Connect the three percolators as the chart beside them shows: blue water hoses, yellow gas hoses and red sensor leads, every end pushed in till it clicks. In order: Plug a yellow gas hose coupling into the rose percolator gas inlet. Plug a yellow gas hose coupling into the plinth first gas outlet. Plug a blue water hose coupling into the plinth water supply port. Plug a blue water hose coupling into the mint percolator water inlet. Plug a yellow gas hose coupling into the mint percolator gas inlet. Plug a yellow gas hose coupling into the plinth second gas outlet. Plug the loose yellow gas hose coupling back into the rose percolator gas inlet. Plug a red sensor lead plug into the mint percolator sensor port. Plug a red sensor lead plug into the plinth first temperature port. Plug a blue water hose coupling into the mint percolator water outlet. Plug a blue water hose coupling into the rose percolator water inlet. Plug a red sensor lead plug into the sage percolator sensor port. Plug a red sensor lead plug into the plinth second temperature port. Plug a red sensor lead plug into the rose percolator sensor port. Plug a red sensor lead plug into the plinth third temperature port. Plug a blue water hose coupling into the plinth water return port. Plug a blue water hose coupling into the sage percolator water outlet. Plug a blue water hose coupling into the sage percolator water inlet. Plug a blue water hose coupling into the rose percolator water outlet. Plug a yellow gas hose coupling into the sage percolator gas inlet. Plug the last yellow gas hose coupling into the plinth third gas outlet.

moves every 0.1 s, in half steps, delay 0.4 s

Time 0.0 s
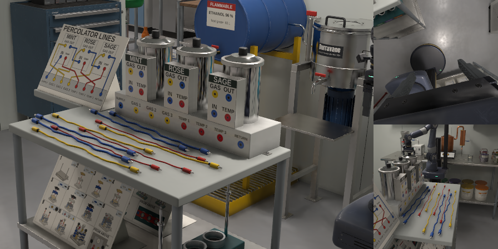C519 R644634688500600500570500572110e644544611

hold
B500502499
B501506497
B501513495
B502520493
B503527490
B503532487
B504538485
B505544483
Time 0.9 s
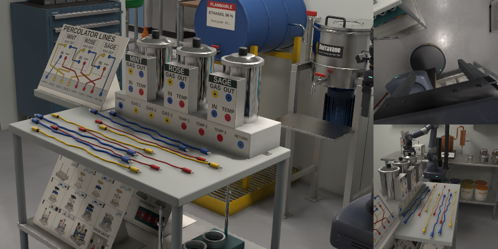C519 R641634685499600500571501571110e640544607

B505549481
B505553479
B506556478
B507562476
B508564475
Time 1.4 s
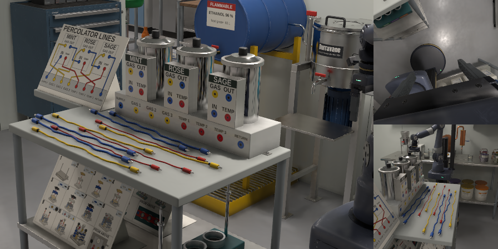C519 R630634673499600500574501567110e628544598

B508567473
B508570472
B508571472
B508570473
B508570472
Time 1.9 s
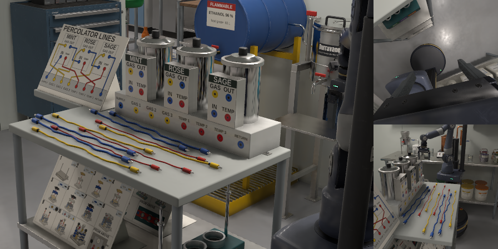C519 R608634653499600500581501559110e596544576

B509573471
B508570473
B508569473
B508567473
B507565474
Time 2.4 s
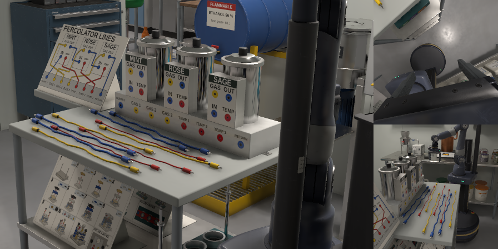C519 R582634633499600500587500550110e562544559

B507562476
B506557478
B506552480
B505549481
B505542483
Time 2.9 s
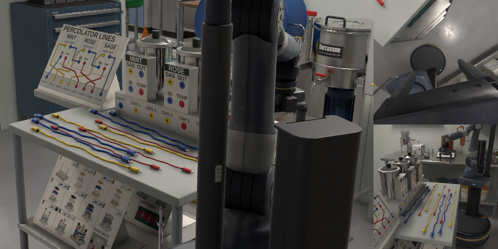C519 R557634618500600500591500541110e529544546

B504536485
B503531488
B502526490
B502519493
B501512495
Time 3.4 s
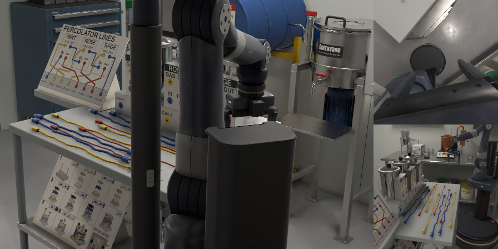C519 R539634609500600500594500535110e509544540

B501506498
B501503498
B503506494
B505512488
B508519483
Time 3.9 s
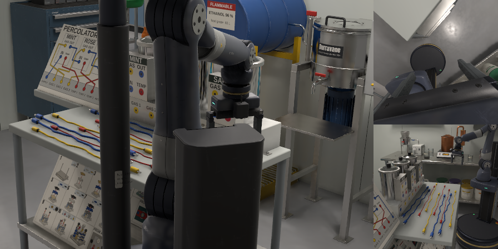C519 R531634606500600500595500532110e496544537

B511524478
B513529472
B516534467
B518539464
B520544459
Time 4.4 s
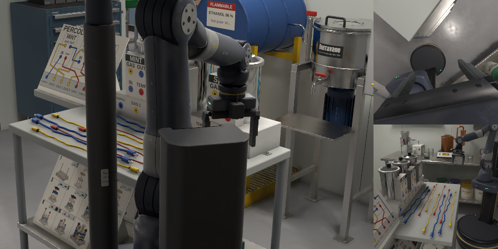C519 R527634605499600500596501527110e488544538

B522547455
B525551451
B526555448
B527558445
B530561441
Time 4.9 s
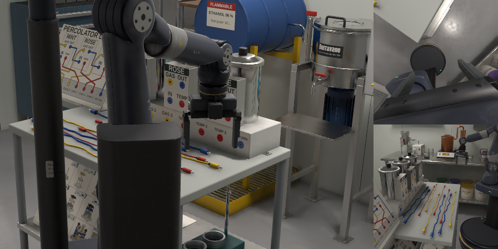C519 R514634604499600500599500513110e466544543

B531561441
B531563439
B532565438
B532565438
B532565438
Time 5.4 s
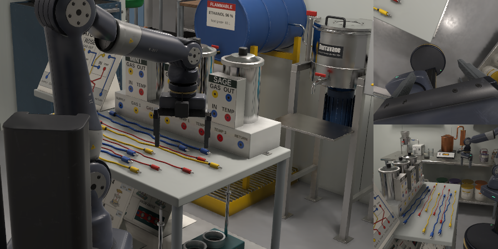C519 R495634606500600500600500492110e436544557

B531565438
B531563439
B530560442
B528559444
B527556446
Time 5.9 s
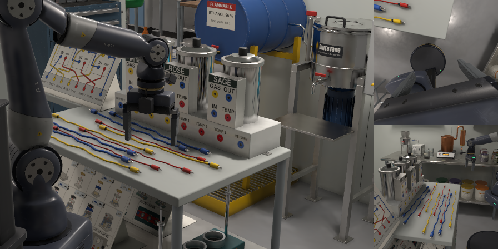C519 R475634613500600500595500468110e406544580

B526553449
B524551452
B521546457
B519542460
B518538464
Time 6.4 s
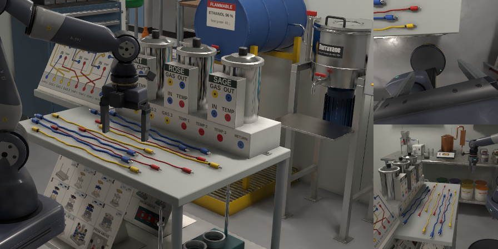C519 R460634624500600500586500449110e385544605

B515533469
B512527474
B510522479
B507516485
B505510490
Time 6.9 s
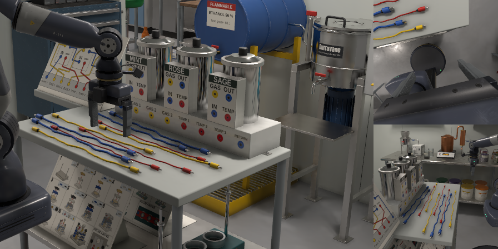C519 R450634633500600500577500437110e373544625

B502505495
hold
hold
hold
hold
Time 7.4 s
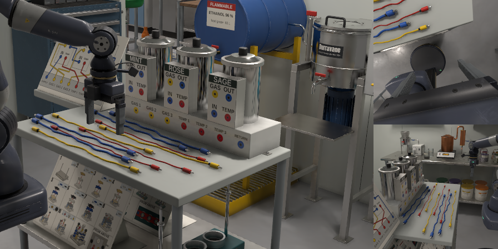C519 R447634636500600500574500433110e370544633

R499502512502494498500
R496506530504488498500
R491512551506480496500
R490518569508474494460
R489520583510468493460
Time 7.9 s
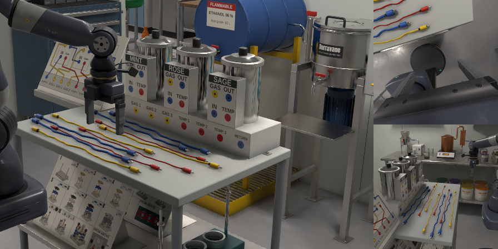C519 R447634637500600501575500434110e370544633

R487520587510466495460
R487522589512466495460
R487522589512466495460
R487522591512464495460
R485522591514464497460
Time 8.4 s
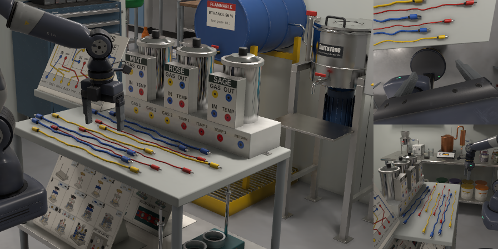C519 R444639656504600508589500455090e369544632

R487522589514466499461
R487522589514466499500
R487522589514466499500
R487520589514464499500
R487522591514464501500
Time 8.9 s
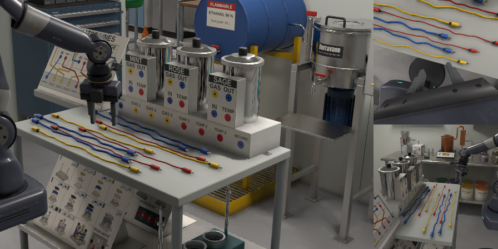C519 R441645680503598520599500486045e376544634

R487522591514466503500
R487522591514466503500
R487520587512464503500
R487522589512464503500
R489522589512466505500
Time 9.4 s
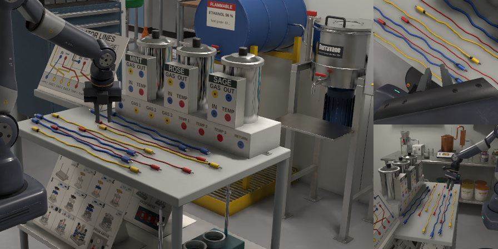C519 R437651702495595530599500516024e385545642

R489522587512466505500
R487522587512466507500
R487522589512464507500
R489522587510466507500
R489524577508470508500
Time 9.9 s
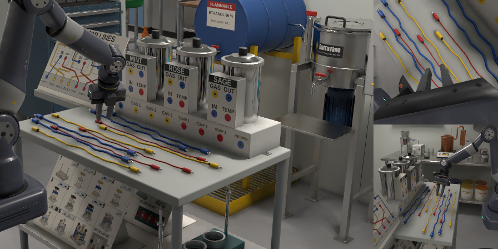C519 R433657729479591536586500550024e400552660

R490528563508476506500
R494526540506484504500
R497518520504492502500
R498508508
R500502500
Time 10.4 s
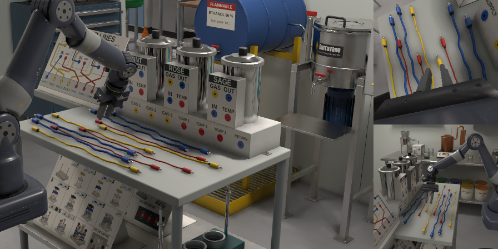C519 R430664751462586534568500573024e410564678

R500498498500500500500
hold
hold
hold
hold
R500498496
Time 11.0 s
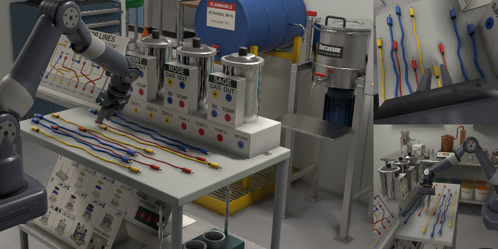C519 R429667754460585534565500576024e411567681

R500496496
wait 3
R500506494
R501514490
R501522490500500502500
R499526490
R498522494
